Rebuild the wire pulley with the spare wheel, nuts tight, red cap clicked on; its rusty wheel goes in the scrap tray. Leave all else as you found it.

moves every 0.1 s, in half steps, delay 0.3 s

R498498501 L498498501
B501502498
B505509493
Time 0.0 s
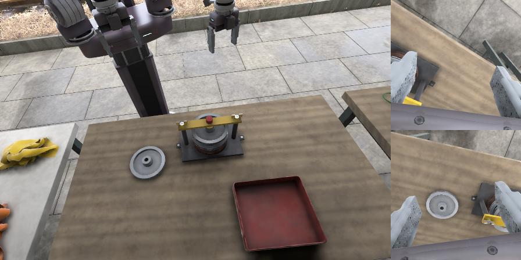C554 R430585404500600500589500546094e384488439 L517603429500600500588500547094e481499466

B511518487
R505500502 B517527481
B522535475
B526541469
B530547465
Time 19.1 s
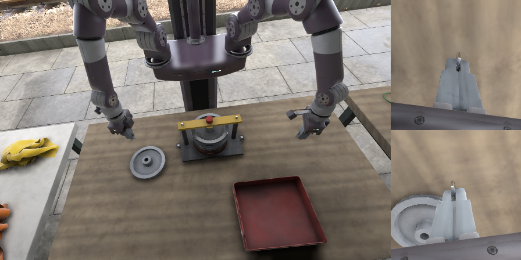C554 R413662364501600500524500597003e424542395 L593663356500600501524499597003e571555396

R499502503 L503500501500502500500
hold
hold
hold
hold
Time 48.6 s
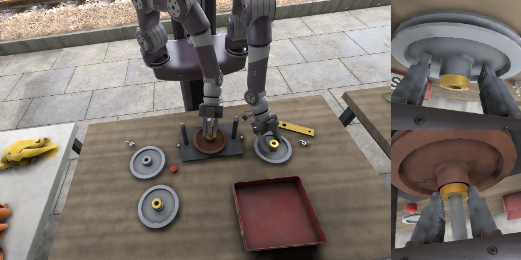C554 R499663362489576436599500483031e483556417 L565672351535576445584500554062e542566413

R498458501 L496492506
R498440501 L491482513
R498422501 L486470522
R498406501 L481460529
R496398502 L482450527
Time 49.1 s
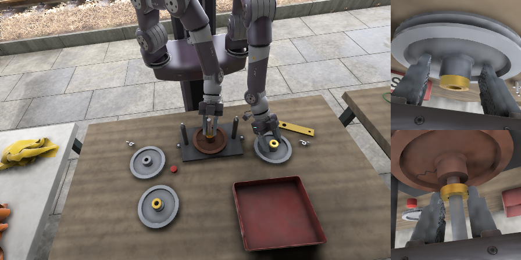C554 R499659362489577437599500483031e481552418 L565672351535576445584500554062e542566414

R496398502 L485440519
R491410500501502502500 L483426515500502500500
R481426498500506500500 L477412516500504500500
R458446492500512500500 L470404520502506499500
R426468485500516500500 L458406523502506499500
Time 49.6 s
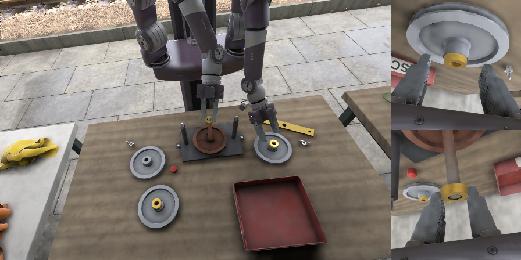C554 R499634362489576436599500483031e472535425 L561660357535576445584500554062e539555421

R404490478498518501500 L444416523500504500500
R397508477498518501500 L432426525500506500500
R400520478498516501500 L421442526502506499500
R403530479501516502500 L410458526502506499500
R405536480501516502500 L402474528500508500500
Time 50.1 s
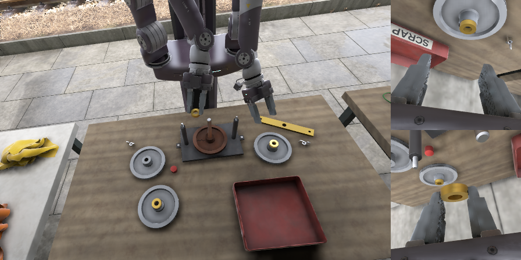C554 R485623358483577438596500473031e461528429 L551636363532576444587500550062e536535434

R408538481498514501500 L401490526501508502500
R411542482498514501500 L401504525503506501500
R412548481498516501500 L397514522500506500500
R417558481500516500500 L400528518500508500500
R425566484500514500500 L406544513501510502500
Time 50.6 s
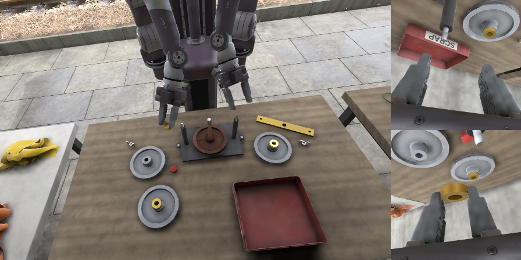C554 R459631352474577441592500460031e455532425 L527626370529576442590500544062e530527440

R441568489498512501500 L420560506501510502500
R462566494498512501500 L437578500501508502500
R479554497500508500500 L459582494501508502500
R491540500500504500500 L479576490
R499524503 L491560491499504503500
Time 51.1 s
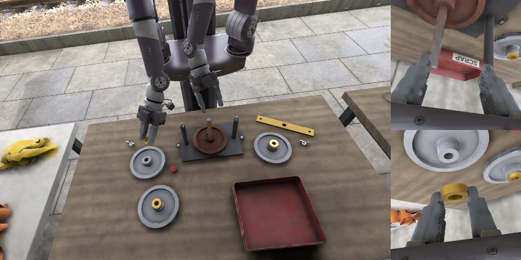C554 R437648347466577445585500448031e450544416 L501636374526576440592499539062e515534434

L497542495499504503500
Re509484460 L501524497e462502463
R501498502500502500500 L503510501e463488465
R500500500
hold
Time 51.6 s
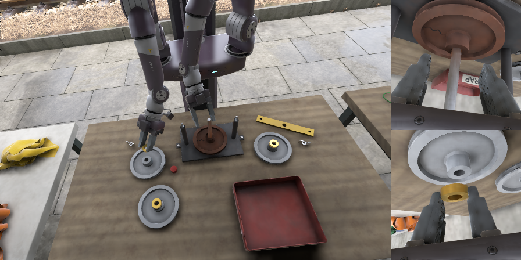C554 R434657346464577447583500444031e450552412 L495654372523576439594500535062e505548427

hold
L501498502
hold
R504498503
R505498502
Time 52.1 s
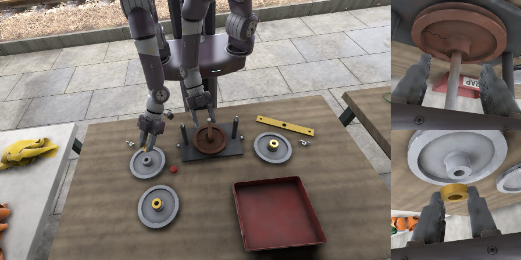C554 R434657346464577447582500443031e450552411 L495655371522576439594500534062e500546422

hold
hold
hold
R496506493 L505510493
R493516481 L510524484
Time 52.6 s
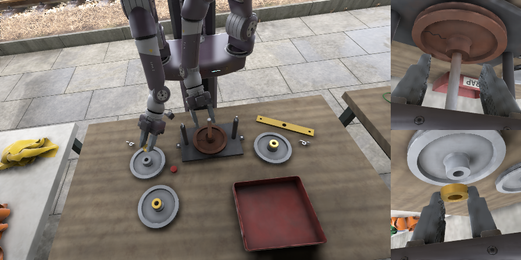C554 R435657347464577447582500443031e450552411 L495655371522576439594500534062e500547422

R488526472 L512534474
R488530470 L514540471
R491528478 L512534474
R496524488 L508526480
R499516498 L505516488500500500500
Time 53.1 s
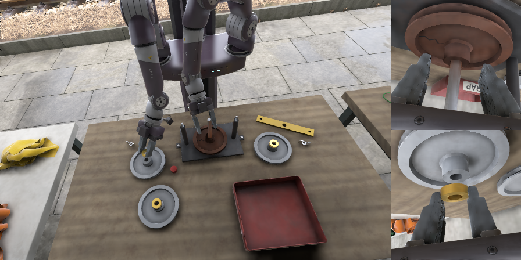C554 R432662342463577447582500443031e450556407 L497661367522576439594500534062e500551418

R501510502 L504508496
Re500504496 Le508506503
hold
hold
hold
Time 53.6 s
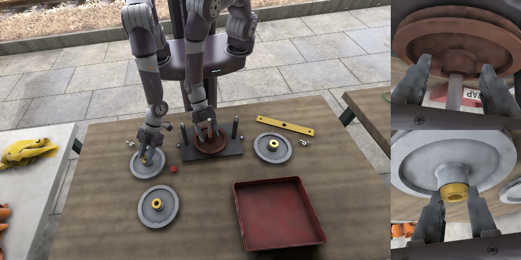C554 R431667339463577447582500443031e449562403 L499667362523576439594500535062e500557413

hold
R501500502500498500531 L501498502500500500460
L501498502500500500460
L501498502500500500460
L500498500500500500490
L500492500500500500490
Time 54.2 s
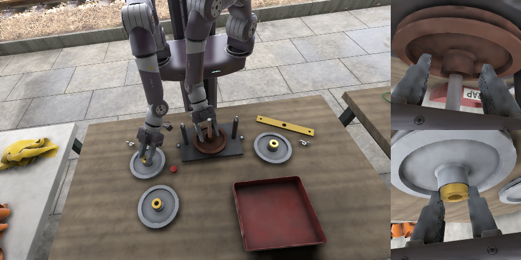C554 R431668339464577447583500444045e449562403 L499667362522576440594500535053e501558414

L501484502500500500490
L501466502
L501448502
L497430504
L499422503
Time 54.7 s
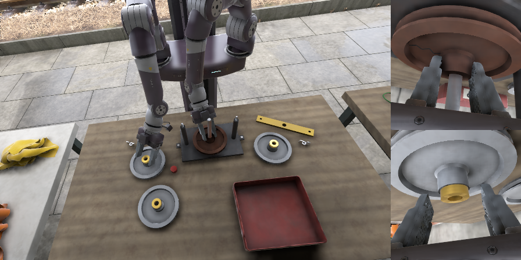C554 R431668339464577447583500444062e449562403 L499667362522577440594499535036e501557414

L498418501
L498418501
L498418501
L498418501
L498420501
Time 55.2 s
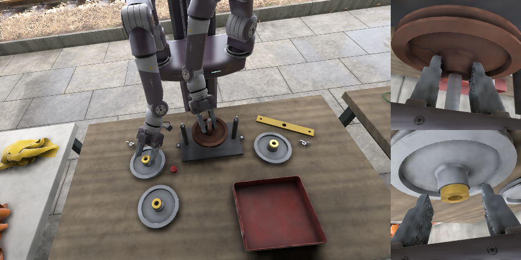C554 R431668339464577447583500444062e449562403 L499652363522577441594499535037e506544420

L498420501
L505430491e523466520
L515442477496498500500e521478505
L530466456496496500500e515494486
L544496436498494501500e510512462
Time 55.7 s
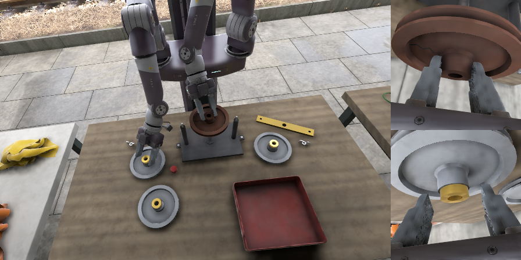C554 R431668339464577447583500444062e449562403 L499631363522577441594499535037e514531428

L555514422500494500500e508524445
L558518418497494499500e510530439
L557518421497494499500e512534438
L555518422498492501500e514536437
L555518422498492501500e515540437
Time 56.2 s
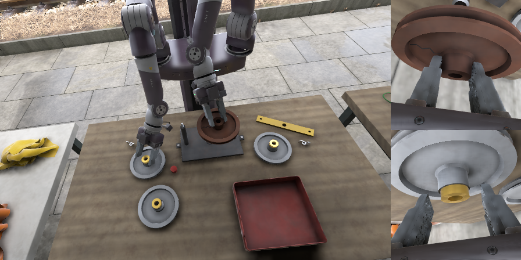C554 R431668339464577447583500444062e449562403 L508627348524577441592500538037e518531421

L556520419497494499500e517542436
L556518419497496499500e520544437
L556518419497494499500e523548437
L556518419497494499500
L554518420497494499500
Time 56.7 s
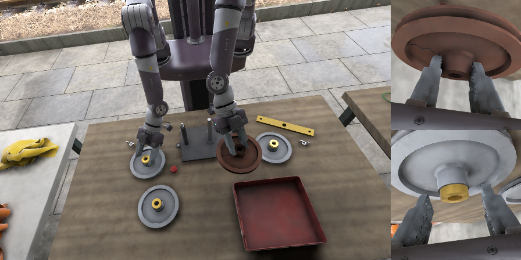C554 R432668339464577447583500444062e449562403 L524635325528577443590500544037e522541404

L553518418496494500500
L553520418496494500500
L546524430498494501500
L534530447498496501500
L520530468496498500500
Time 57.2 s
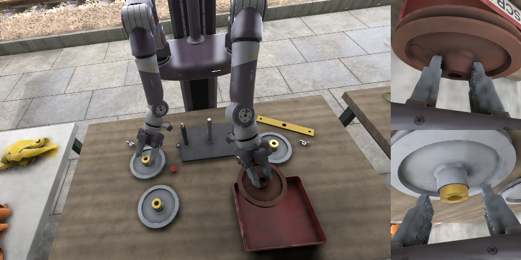C554 R432668339464577447583500444062e449562403 L540644301532577445587499549037e529556388

L509524487
L501510497497498499500
L496498502
hold
hold
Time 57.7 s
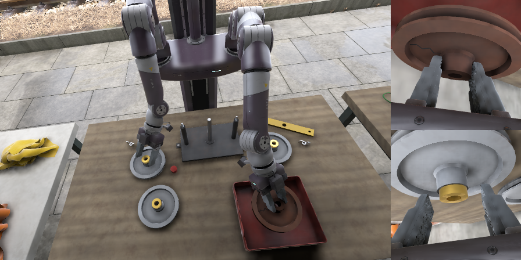C554 R432668339464577447583500444062e449562403 L549655288533577446585500552037e533572379

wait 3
L500490504
hold
L500490504497500499500
hold
hold
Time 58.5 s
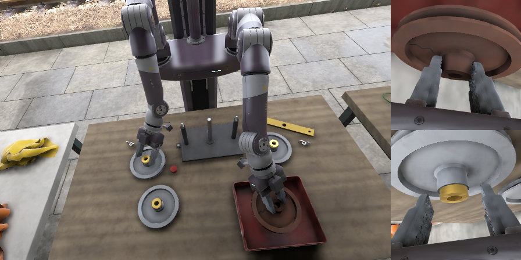C554 R432668339464577447583500444062e449562403 L549655288534577446585500553037e533573378

R501512506 L500500504
R502524508 L503514505
R501522506 L505526506
R500510504 L505530506
R500502504 L504530507
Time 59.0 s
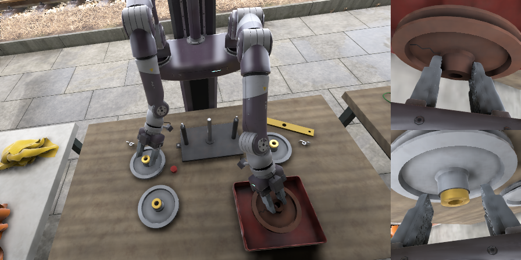C554 R432670340464577447583501444062e449563403 L549657288534577445585500553037e533574378

R500498504 L502526508
L501516506
L499510507
L497502504
R499498503 L497502504
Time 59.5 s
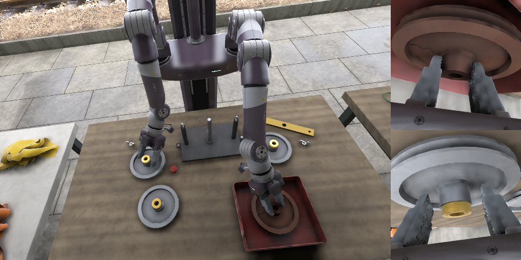C554 R432672340464577447583500444062e450565403 L550667289534577445585500553037e534581377

L498500505
L500498504
L500500504
hold
hold
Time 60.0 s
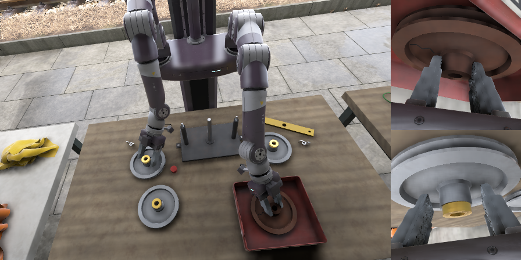C554 R432672340464577447583500444062e450565403 L550670289534577445585500553037e534584377

hold
R501498502500502500460 L501504502500500500525
R501498502500502500460
R500498500500500500460
R498498501500500500463
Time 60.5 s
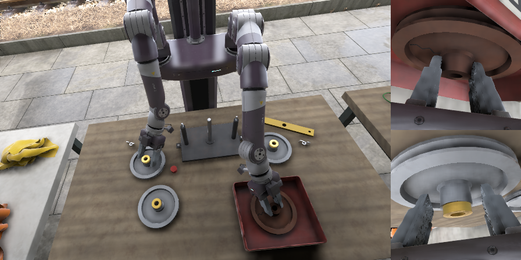C554 R432672340464577447583500444062e450566402 L550670289534576445585500553037e534584377

R498496501 L498498505
R498488501 L495488512
R498476501 L491476518
R501458502498498501500 L486462527
R505442502496496500500 L483454533
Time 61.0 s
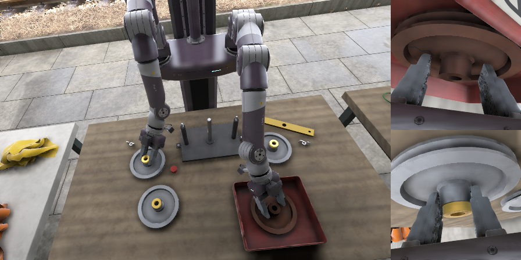C554 R432672340464577447583500444037e450565402 L550670289534576445585500553062e534585377

R507424505496496502500 L487446533
R510416506496494502500 L493440530
R515416504498492501500 L495432536
R518420505498492501500 L497428548
R523418506496492502500 L500430563
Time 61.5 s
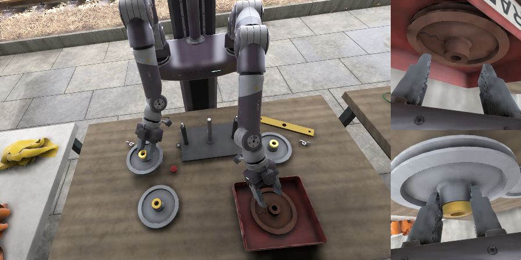C554 R432660341465577447584500446037e449557406 L546659296534576445585500553062e532572381

R529418510496492502500 L505438573
R543418515496490502500 L509448581
R554420515496488502500 L513458585
R566428521497488499500 L517470590
R574438524497488499500 L518478591502498499500
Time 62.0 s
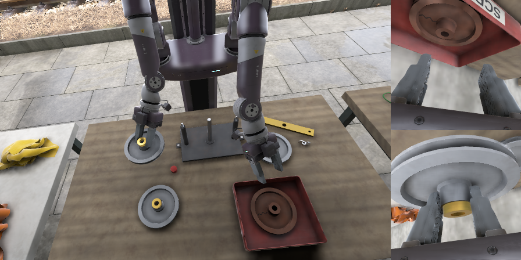C554 R438640343469577444588501452037e449541416 L546641311534576444585501552062e532553392

R582450526496486502500 L519484593
R589462527498486501500 L520490595
R593472530497486499500 L522500594
R594480532497486499500 L526510592503498501500
R594484532497486499500 L527526587
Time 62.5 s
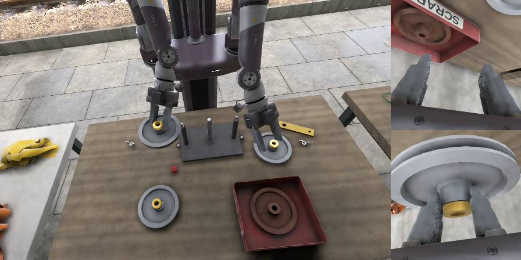C554 R458626349476577441593501463037e452530426 L550635334534576445585500553062e534540411

R596488531497486499500 L526542579
R596494533499486498500e516504505 L525562559500498500500e507520488
R594498532502486499500 L524574539e506534463
R579504525500488500500 L515572517
R562512521497490499500 L511558504
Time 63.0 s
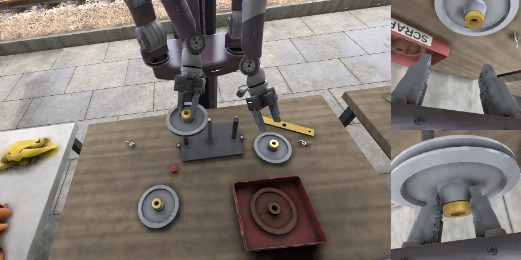C554 R483623357483577438597500474037e459529429 L556642356534576445585500553062e537540427

R538512514495492498500 L507540501
R519512511496494500500 L503528501
R505502506 L498512501
Re534466474 L499502503
Re532464475
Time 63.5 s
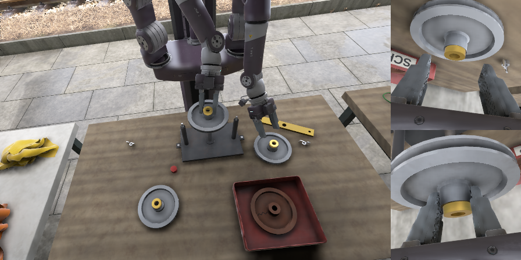C554 R499628362489577437598500482037e466533429 L560658359534577446584500554062e539550420

R500492504
Re533466477
Re532466475
L498498501
L497500499
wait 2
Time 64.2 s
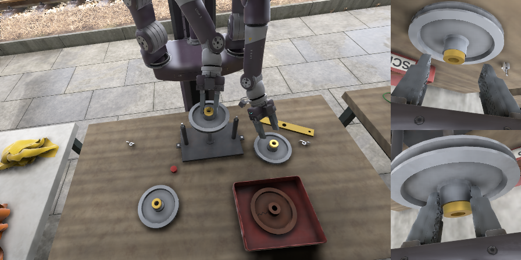C554 R500628363489577437599500483037e467534429 L560659359534576446584500554062e539552419

hold
R501500506 L504508496
R503508505 L509520487500498500500
R502510504e512506492 L514532478
R500508504e513500491 L515538472e508544476
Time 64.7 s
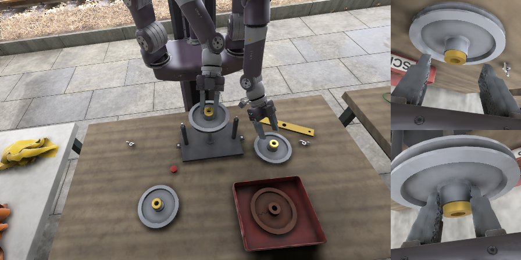C554 R500629363489577437599500483037e467534429 L560660358534576445584500554062e539553419

R499510507e507496496 L515534477e509542487
R497510508 L511524486
R499512507 L507514492
R499514507 L504506496
R499514507
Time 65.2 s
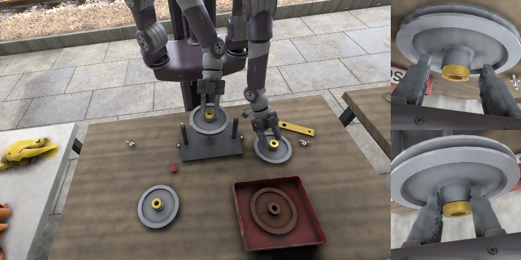C554 R500633363489577437599500483037e470535427 L564669352535577446584500555062e541562413

R499514507
R499512507
R501512506
R500514504
R500516504
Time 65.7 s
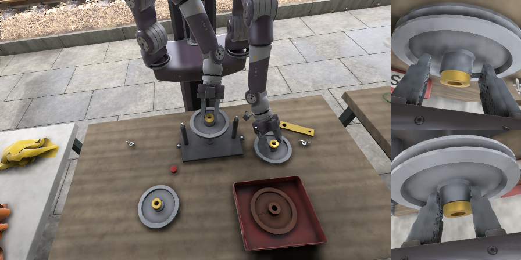C554 R500639363489576436599500483037e473538426 L565671350535577446584500555062e542564412

R498526505
R499538503
R499552503
R498560505
R498560505
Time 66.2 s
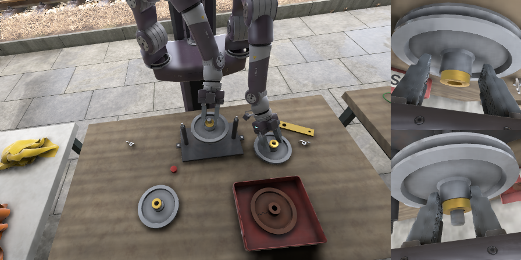C554 R500646363489577437599500483037e475543424 L565671351535577446584500554062e542564412

R498556505
R498542505
R498530505
R498518505
R498508505 L498498501500500500460
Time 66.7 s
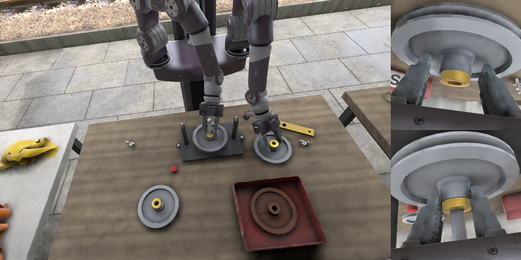C554 R500664363489577437599500483037e481556419 L565671350535577446584500554062e542564412

R498508505 L498500501500500500460
L500500500500500500460
hold
hold
hold
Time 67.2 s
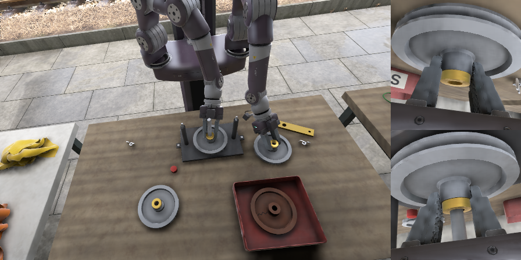C554 R500667363489576435599500483037e483560418 L565671351535577446584500555036e542564412

R501494502498500501500
hold
hold
hold
R500494504
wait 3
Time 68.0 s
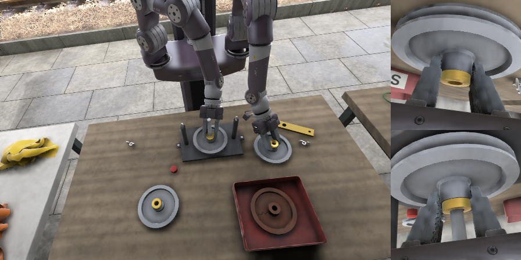C554 R500667363489575435599500483037e483561418 L565671351535577446584500554037e542564412

R501498502500500500525
hold
hold
R496500502
R497500504
R499498512502500499500
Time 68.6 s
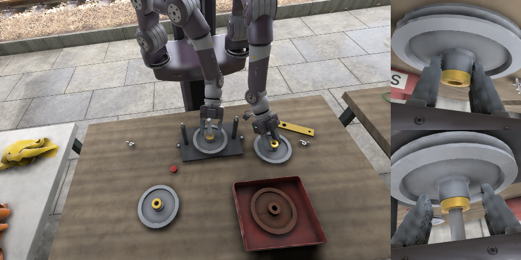C554 R500667363489575435599500483062e483560418 L565671351535577446584500554037e542564412

R499492521504500498500
R501478529
R503464534
R504456536
R505454533501500502500 L501496502
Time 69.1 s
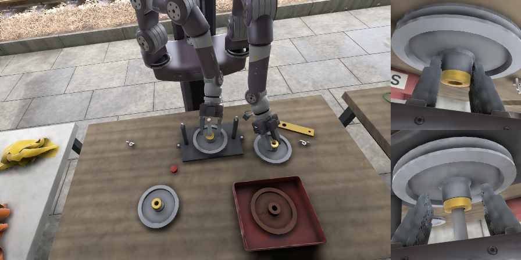C554 R500666366489576436599500483062e482559420 L565671351535577446584500554037e542564412

R503446523501502502500 L501488502
R498432514500504500500 L498474501
R492416506500508500500 L497452499499502498500
R481406498501512502500 L496436500
R471408481501514502500 L492418502497502499500
